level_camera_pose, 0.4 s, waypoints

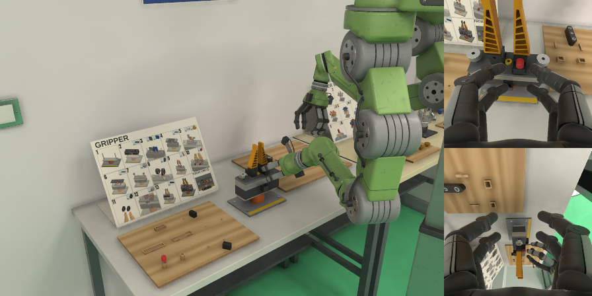R 324 533 1414, -21 97 -15, 59 0 -81, 60, tips 19 -38 146, 18 38 147, -18 38 146, -18 -38 146. L 167 620 1231, -51 56 65, 78 -3 63, 34, tips 18 24 147, 18 -26 146, -18 -23 147, -18 23 146. Base. Camera 762, -1 40 92, 100 2 0
R581633603479597485559500419060t500500500i500500500m500500500r500500500 L542655558449556565578497563034t500500500i500500500m500500500r500500500 B500500500

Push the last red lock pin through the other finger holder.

Rm500499500 L529653539446563556535457583032i500502500m500499500
